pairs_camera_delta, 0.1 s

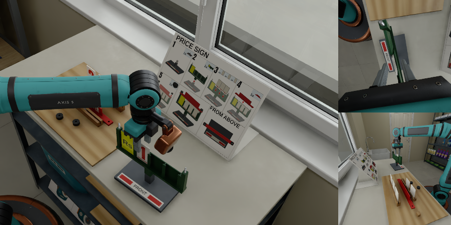R -80 94 1148, -6 68 73, 61 -55 57, 36. Camera 1954, 6 -68 -73

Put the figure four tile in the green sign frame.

position x=+0 y=-3 z=-3 rotation rx=+0.0 ry=+0.0 rz=+0.0
